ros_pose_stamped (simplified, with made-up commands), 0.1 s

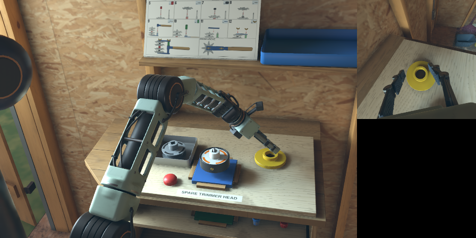R 778 -90 93, 52 -40 -75, -61 -79 0, 75. Camera -363 -487 940, 71 48 -52, 52 -85 -8
pose: {position: {x: 0.7779, y: -0.0901, z: 0.0932}, orientation: {x: 0.886, y: -0.299, z: 0.334, w: 0.114}}
gripper: {position: 0.0753}

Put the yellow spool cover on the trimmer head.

pose: {position: {x: 0.7802, y: -0.0919, z: 0.0917}, orientation: {x: 0.886, y: -0.298, z: 0.337, w: 0.114}}
